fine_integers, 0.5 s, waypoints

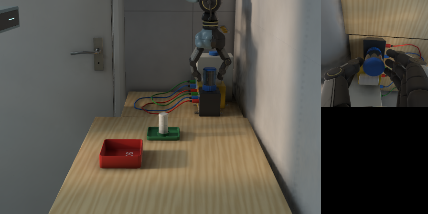R 902 263 154, 0 1 -100, -99 -10 0, 61, tips 0 -43 176, 30 40 178, 0 41 178, -30 40 178. Base. Camera 953 -1756 585, -11 96 -27, 99 12 0
90244,26262,15369,-23309,21004,89,6055,0,-4295,17600,3034,4032,17797,0,4090,17837,-3035,4007,17772,0,0,0

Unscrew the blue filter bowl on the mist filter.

90267,26255,15356,-23923,20307,79,3253,0,-3497,17535,3034,3433,17801,0,3390,17757,-3034,3458,17776,-78,0,-1
